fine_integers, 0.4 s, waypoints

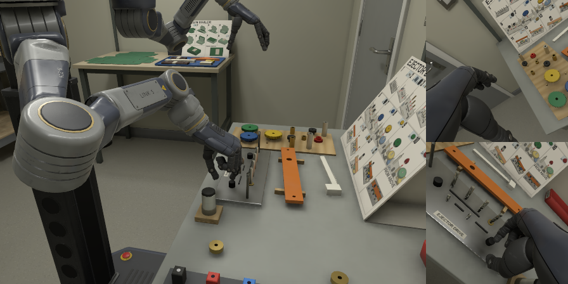R 408 -86 45, 0 0 -100, 99 17 0, 12, tips 15 28 124, 15 67 125, 6 43 74, -10 41 66, -21 39 59. L 392 363 272, 0 0 -100, -100 0 0, 96, tips 15 12 123, 21 -106 124, 4 -106 125, -13 -107 122, -28 -104 102. Base. Camera 545 -718 426, -22 88 -42, 97 24 -2
40824,-8566,4467,20229,23971,25,1214,1474,2772,12380,1477,6673,12502,634,4300,7358,-998,4063,6559,-2112,3876,5922,39196,36292,27180,22193,-22191,-1,9600,1507,1204,12307,2107,-10568,12423,400,-10621,12530,-1251,-10689,12155,-2811,-10438,10221,0,0,0

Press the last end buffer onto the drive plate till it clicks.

40564,-8576,3382,20224,23993,9,1124,1496,2804,12382,1456,6569,12489,625,4290,7353,-1000,4058,6518,-2116,3920,5898,39216,36343,27162,22208,-22199,2,9600,1507,1204,12307,2107,-10568,12423,400,-10621,12530,-1251,-10689,12155,-2811,-10438,10221,6,15,1
